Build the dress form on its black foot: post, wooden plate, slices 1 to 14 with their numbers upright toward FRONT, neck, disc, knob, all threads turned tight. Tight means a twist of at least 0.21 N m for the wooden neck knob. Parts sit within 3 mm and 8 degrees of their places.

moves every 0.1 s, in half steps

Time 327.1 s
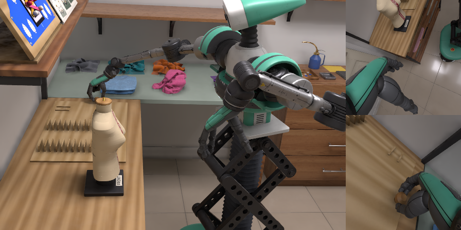C524 R412718776500600500400500492025t515526625i524565625m507566625r490540558l479540552e507639749 L542636503529594482581466452096t515512623i521394624m504394625r487393622l472396602e617613524

Rr500501498l500501499
hold
hold
Rt502513496r500502499l500501499
hold
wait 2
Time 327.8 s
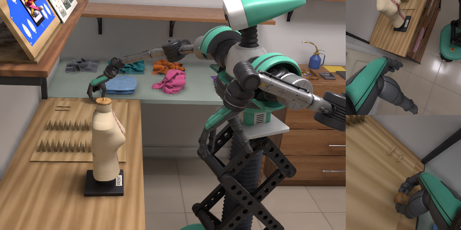C524 R412718776500600500400500492025t515525624i524565625m506566625r490543556l478542551e507639749 L542636503529594482581466452096t515512623i521394624m504394625r487393622l472396602e617613524

hold
hold
R500474498
R502450492500498500500
R506426482500496500500
R508418466500494500500
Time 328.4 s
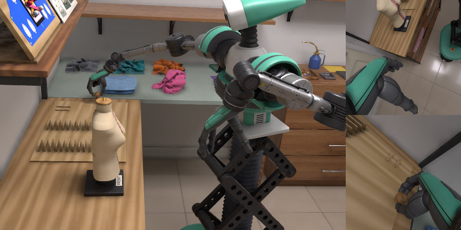C524 R413708773500600500400500490025t515525624i524565625m506566625r490543556l478542551e511634754 L542636503529594482581466452096t515512623i521394624m504394625r487393622l472396602e617613524

R511414450500490500500t501515497i499492498m499493497
R513418436500486500500t501517496i499491498
R517424420498484500500m500492497
R519430410498482498500
R523438402500480498500i499491497
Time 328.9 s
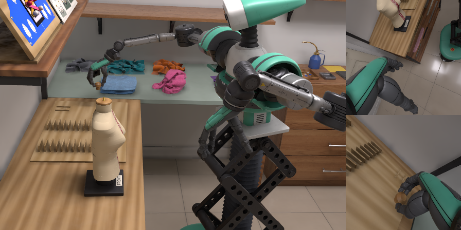C524 R417689755500600501402500478025t515526624i524565626m506566625r490543556l478542551e521624762 L542636503529594482581466452096t515512623i521394624m504394625r487393622l472396602e617613524

R523442398500480500500
R523446394500478500500
R523448392498478500500
R523450394498478498500
R523452394498478498500
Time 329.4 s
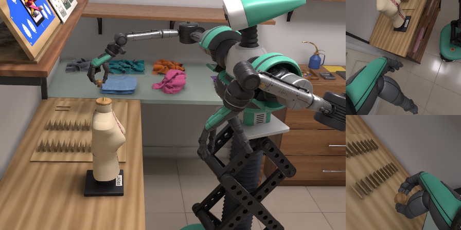C524 R422676729500600501408500461024t515526624i524565625m507566625r490543556l478542551e524621763 L542636503529594482581466452096t515512623i521394624m504394625r487393622l472396602e617613524

R523452394500478500500
R523452394500480500500
R523450394498480500500
R523450392498478498500
R523450394500478500500e466498482
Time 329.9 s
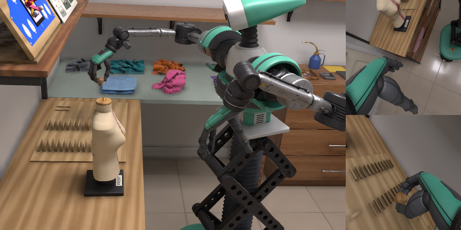C524 R428664702500600500417500445024t515526624i524565625m507566625r490543556l478542551e519622761 L542636503529594482581466452096t515512623i521394624m504394625r487393622l472396602e617613524

R525452394500478500500
R523450394500478500500
R525452394500478498500t502518496
R523450394500480500500
R523450394498480500500
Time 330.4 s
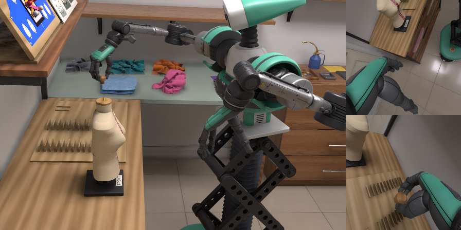C524 R433652676500600501428500431024t515526625i524565625m507566625r490543556l478542551e508621753 L542636503529594482581466452096t515512623i521394624m504394625r487393622l472396602e617613524

R523452394498478500500
R525452394498478500500e447488445
R525452394500478500500e449484441
R523452392500478500500e449482433
R521456392500476500500
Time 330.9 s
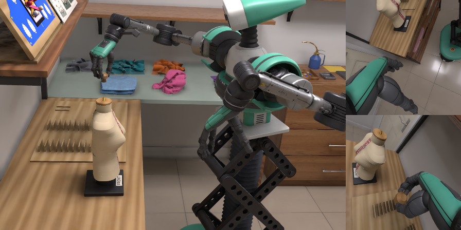C524 R439640649500600500443500418024t515526625i524565625m507566625r490543556l478542551e495619739 L542636503529594482581466452096t515512623i521394624m504394625r487393622l472396602e617613524

R521460390500474500500
R521464388500470500500
R521468388500466500500
R519472388498464500500
R516476386498462500500e477480398
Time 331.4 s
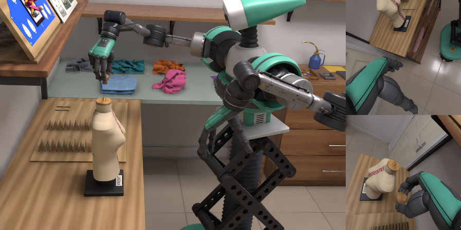C524 R443632621500600500468500405024t515526625i524565625m507566625r490543556l478542551e485616716 L542636503529594482581466452096t515512623i521394624m504394625r487393622l472396602e617613524

R515480388498462500500
R513484392500460502500
R511492398500460502500t503518495
R509494406500462502500
R507496428498470500500
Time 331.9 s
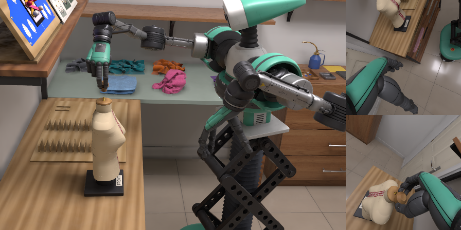C524 R446630595500600501501501400024t516526625i524565625m507566625r490543556l478542551e483611687 L542636503529594482581466452096t515512623i521394624m504394625r487393622l472396602e617613524

R505498450498480500500
R502500476498490500500
hold
hold
hold
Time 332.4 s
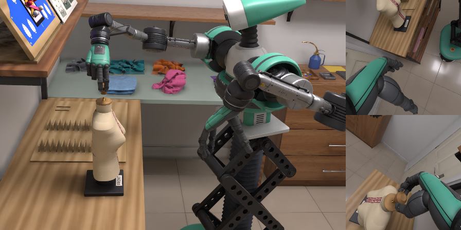C524 R446630590500600500508500400024t516526625i524565625m507566625r490543556l478542551e485610679 L542636503529594482581466452096t515512623i521394624m504394625r487393622l472396602e617613524

hold
hold
R500498502
hold
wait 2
R500508500500500502500
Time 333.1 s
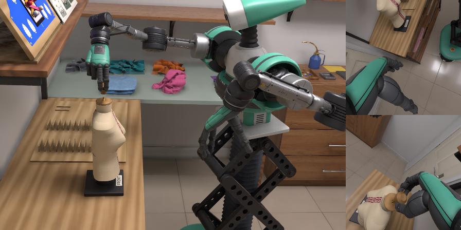C524 R446629591500600499508499400024t516526625i524565625m507566625r490543556l478542551e485610679 L542636503529594482581466452096t515512623i521394624m504394625r487393622l472396602e617613524

R500518502
R500522502
R500518502
R500514500
R500512500
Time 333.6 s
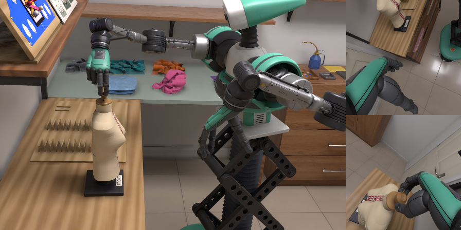C524 R446634591499600500508500400024t516526625i524565625m507565625r490543556l478542551e484613681 L542636503529594482581466452096t515512623i521394624m504394625r487393622l472396602e617613524

R500508500
Rt501518495
hold
hold
R500500500500540500500e494492534
R500500500500578500500
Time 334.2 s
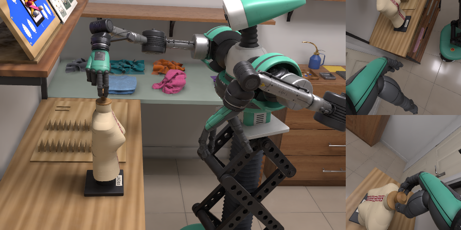C524 R446635591499600500500500400024t515526625i524565625m507566625r490543556l478542551e484613683 L542636503529594482581466452096t515512623i521394624m504394625r487393622l472396602e617613524

R502498502498600500500
R502498500498602500500
R500500498498604498500
R500500496498604498500
R502500498498604498500e513460456
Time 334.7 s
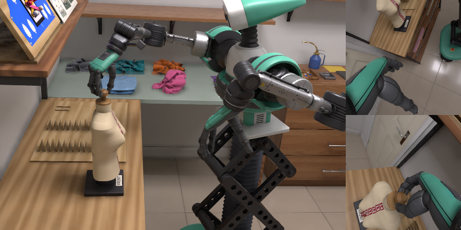C524 R446635591500600500423500436024t515526625i525565625m507566625r490543556l478542551e484607687 L542636503529594482581466452096t515512623i521394624m504394625r487393622l472396602e617613524

R502500500500604500500
R500500500500606500500
R500500498500606500500
R500500498500604498500
R502502500500598498500e551494399
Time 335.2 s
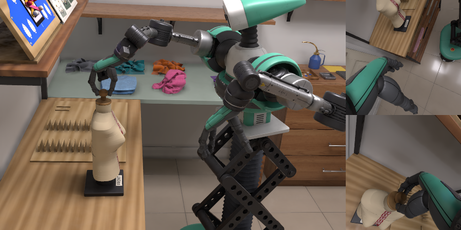C524 R446635591499600500402499519024t515526625i525565625m507566625r490543556l478542551e491601668 L542636503529594482581466452096t515512623i521394624m504394625r487393622l472396602e617613524

R502502500500566500500
hold
hold
R500500504500500498500
hold
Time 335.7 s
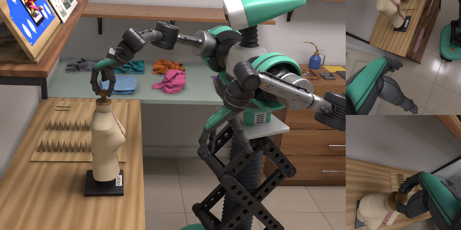C524 R446635591499600500411499546024t515526624i525565625m507566625r490543556l478542551e496600659 L542636503529594482581466452096t515512623i521394624m504394625r487393622l472396602e617613524

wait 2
Rt502509498i499496499m500496498
Rt500499500i500499500m500499500
Ri500501500m500501500
Rt500499500i500502500m500502500
Rt500499500i500503500m500503500
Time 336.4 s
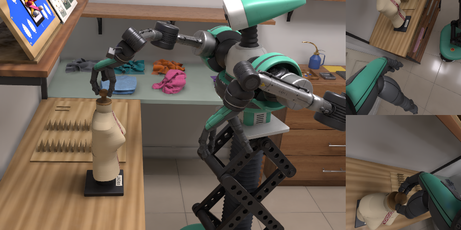C524 R446635591499600500411500546029t515524625i525567625m507568625r490543556l478542551e496600659 L542636503529594482581466452096t515512623i521394624m504394625r487393622l472396602e617613524

Rt500498500i500503500m500503500
Rt500495500i500506500m500505500r500500503l500499503
R500500500t500497500i499505500r500499504
Rr500498507l501498506
Rl501499503
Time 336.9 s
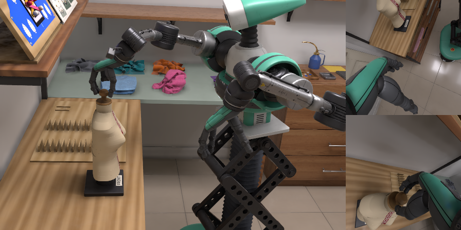C524 R446635591499600500411500546038t514520625i524573626m507573625r490541562l478540556e496601659 L542636503529594482581466452096t515512623i521394624m504394625r487393622l472396602e617613524

R500500500500478500500r500500503l500500503
R500498500500442500500r500500502l500500502
R498498502500412500500r500500502
R500498504500398500500e457508601
R500498504500396502500r500500502l500500501
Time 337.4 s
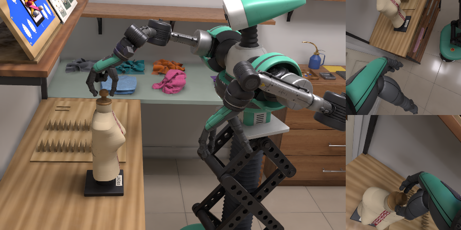C524 R446635591500600500401500488038t514520625i524573626m507573625r490541565l478540558e488602674 L542636503529594482581466452096t515512623i521394624m504394625r487393622l472396602e617613524

R502496502500396502500
R502498500500396500500e481524568
R500498498500396500500l501499501 Le500502500
R498496500500396500500
R498502502500396500500
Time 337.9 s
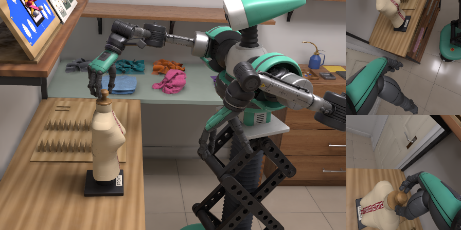C524 R446635591499600501447500416038t514520625i524573626m507573625r490541566l479539560e484608689 L542636503530594482581466452096t515512623i521394624m504394625r487393622l472396602e617613524

R498496500500396500500
R500500500500396500500
R500500500500418500500t501503500i500498500m500499500
R500500500498456500500t501511498i500495499m499495499r500500498l500500499
R500500502500486502500t501504500i500498500m500498500r500499500l500500499
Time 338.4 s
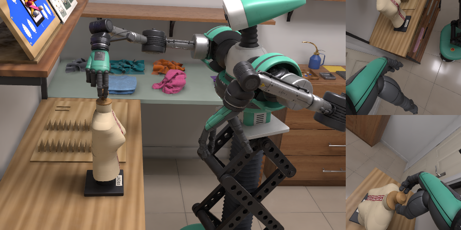C524 R446635591500600500508500400030t515525624i524570625m506571625r490541565l479539559e484613681 L542636503529594482581466452096t515512623i521394624m504394625r487393622l472396602e617613524

Rt501510498i499495499m500495499r500500498l500500498
Rt500497500i500500501m500500501r500500501l500500501
Rt500496500l500500501
Rt500503500i500498500m500499500r500500501
Rt501515497i499493498m500493498r500500498l500501498
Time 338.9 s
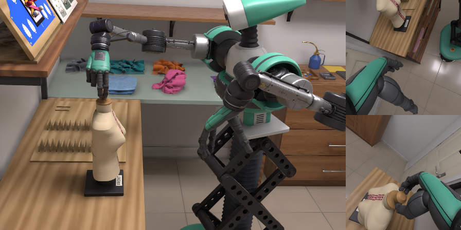C524 R446635591499600500508500400028t515526624i524569626m506569625r490540566l479539559e484613681 L542636503529594482581466452096t515512623i521394624m504394625r487393622l472396602e617613524

Rt502524493i499488497m500489496r500500497l501500497
Rt502524492i499488496m499489496l501500497
R500498500500522500500i499486496m499489496r500500497l501501498
R502498500500558500500r500500497l501500498e493488542
R502498500498590500500l500500498
